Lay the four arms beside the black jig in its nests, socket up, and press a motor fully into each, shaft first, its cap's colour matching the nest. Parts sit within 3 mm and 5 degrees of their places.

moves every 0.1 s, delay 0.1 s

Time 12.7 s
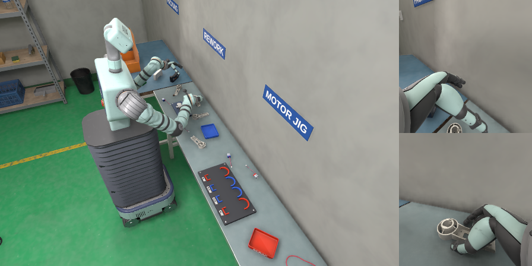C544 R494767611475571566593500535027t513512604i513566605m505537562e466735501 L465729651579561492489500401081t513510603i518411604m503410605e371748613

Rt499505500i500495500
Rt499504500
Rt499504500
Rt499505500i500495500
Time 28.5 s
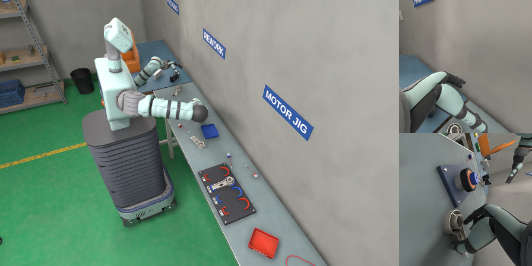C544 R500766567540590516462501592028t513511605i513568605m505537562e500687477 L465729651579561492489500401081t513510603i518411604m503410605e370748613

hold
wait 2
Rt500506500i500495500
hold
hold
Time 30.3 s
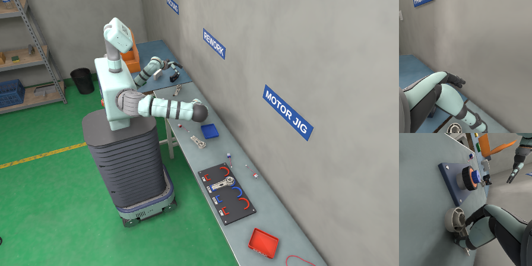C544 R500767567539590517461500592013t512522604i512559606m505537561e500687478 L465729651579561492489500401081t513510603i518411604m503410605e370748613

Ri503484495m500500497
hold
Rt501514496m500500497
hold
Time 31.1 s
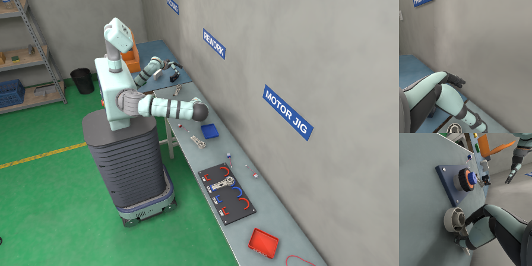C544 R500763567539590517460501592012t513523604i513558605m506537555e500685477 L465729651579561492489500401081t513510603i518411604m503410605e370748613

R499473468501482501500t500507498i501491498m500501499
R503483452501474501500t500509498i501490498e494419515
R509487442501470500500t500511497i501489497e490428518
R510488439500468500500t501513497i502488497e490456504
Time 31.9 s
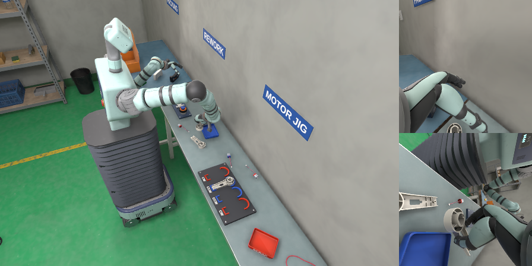C544 R504750525514589543406498535013t512522604i513557606m506538553e497650469 L465729651579561492489500401081t513510603i518411604m503410605e370748613

R511494439499466500500e498516471
R512494440499466500500e498518476 Le500500500
R513496441499465500500e498519483
R514496441500465500500e499518487
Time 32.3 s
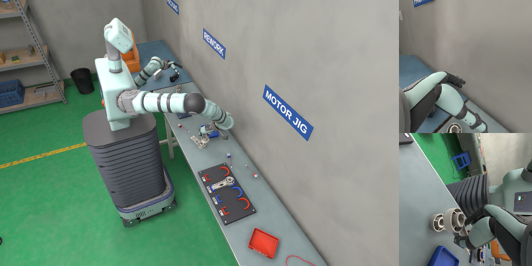C544 R509748499491589545401498484013t513522604i514557606m506538552e495655456 L465729650579561492489500401081t513510603i518411604m503410605e371748613

R515496441500465501500e499516490
R515497442500466500500e499513492
R515498443500465500500e499510494
R516498444499465500500e499508495
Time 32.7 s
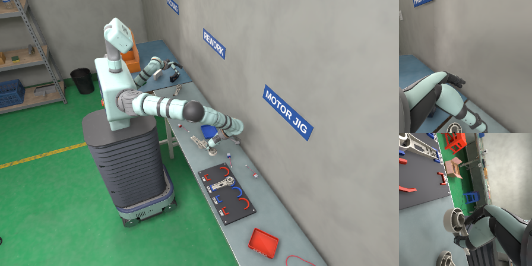C544 R515747473469588536422498437013t513522604i514557606m506538552e494662450 L465729650579561492489500401081t513510603i518411604m503410605e370748613

R518499444499465500500e499506496
R518499444500465500500e497502494
R518499445500465500500e497502492
R519500446500465499500
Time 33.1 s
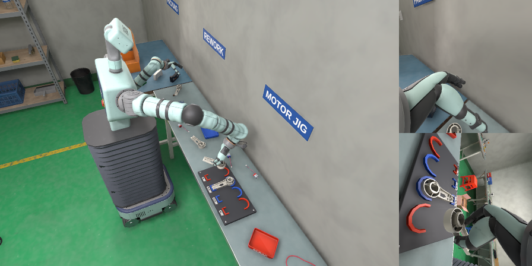C544 R523747448455588516464499407013t513522604i514557606m506538552e493664447 L465729650579561492489500401081t513510603i518411604m503410605e371748613

R520501446500464499500e492501485
R519501447500465500500e489503481
R517502451500468500500e489502482
R515504457500472499500 L499499500
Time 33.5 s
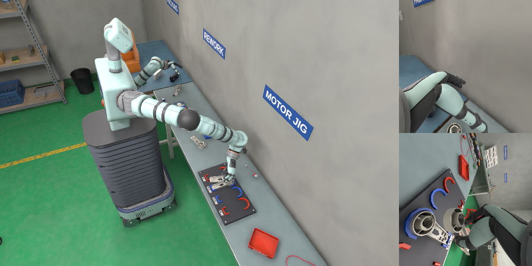C544 R532748424452587493515501401013t513522604i514557606m506538552e490664440 L465729650579561492489500401081t513510603i518411604m503410605e371748613

R510507470500480499500
R505509486500490499500t503515496i501485495
R501509495500496499500
R500505499t502511498i500489497
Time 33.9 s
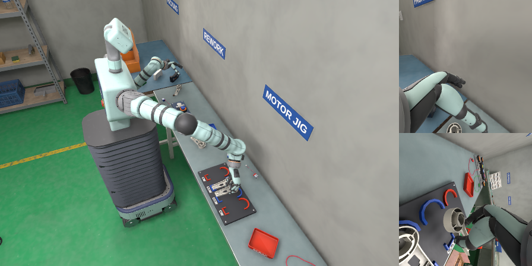C544 R536752413455588483538501407013t513522605i513557606m506538552e487666436 L465729650579561492489500401081t513510603i518411604m503410605e371748613

Rt501507499i500493499
Rm500500501
Rt500508498m500500502
hold
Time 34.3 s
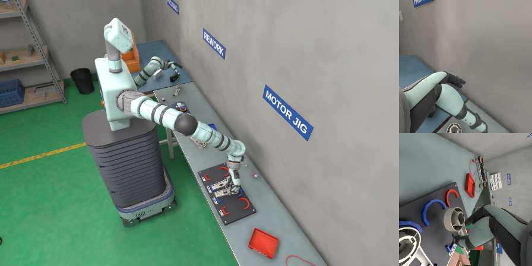C544 R536753413456588482539501408014t514521605i512558606m506538553e487667436 L465729650579561492489500401081t513510603i518411604m503410605e371748613

hold
hold
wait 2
R498498501
hold
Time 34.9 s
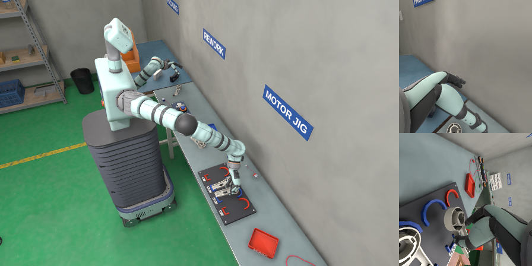C544 R536753413456588482539501408013t514522605i512558606m506538554e487667436 L465729650579561492489500401081t513510603i518411604m503410605e371748613

hold
R498507502499498501500
R497515502499496503500t499507499i502492498
R500517502499496502500
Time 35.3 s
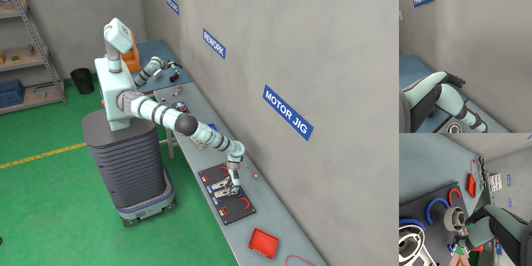C544 R535756413455587481541501409013t514522605i512558606m506538554e488668436 L465729650579561492489500401081t513510603i518411604m503410605e371748613

R503514503
R507508504
R509502505501500499500
R506499504501500498500
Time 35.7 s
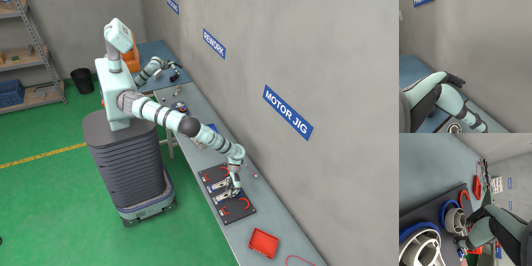C544 R538762415454586479543501410014t512521605i513557606m506538554e490674440 L465729650579561492489500401081t513510603i518411604m503410605e371748613

R503499502501500497500
R501499501501500497500
R499500500501499496500
R498501500502499495500
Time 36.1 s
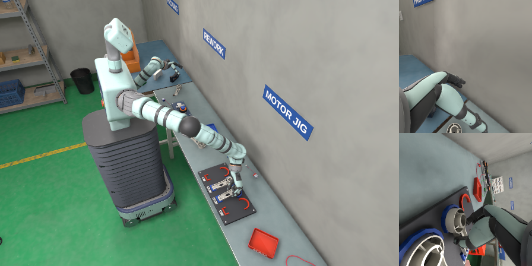C544 R540762415458589481543501410014t512521605i513557606m506538554e490674440 L465729650579561492489500401081t513510603i518411604m503410605e371748613

R498501500502500496500
R497501499501500497500t502510498i500491498
R498501499501500498500t503511497i501490497m500500499
Rt502512497i501488497
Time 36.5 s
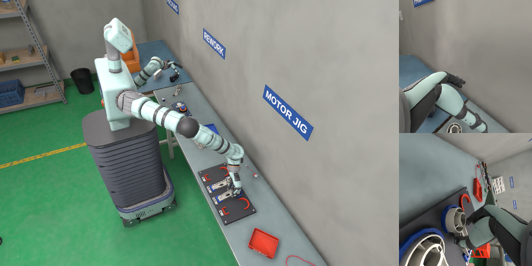C544 R540762415463591482544500410013t512522605i513557606m506538554e489673438 L465729651579561492489500401081t513510603i518411604m503410605e371748613

Rt503513496i502487496
Rt503515496i502486496m500500499
Ri502485496
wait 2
R498495499
R496490499499500501500
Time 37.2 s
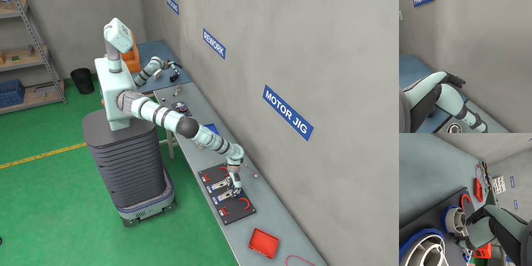C544 R540763415463591483543501410013t512522604i512557605m506538553e489673437 L465729651579561492489500401081t513510603i518411604m503410605e371748613

R493487498498500503500t502513497i502487497
R491487497498500505500t501509498i502492498
R491490497498500505500t500507498i501493498
R493493498498500504500m500500501
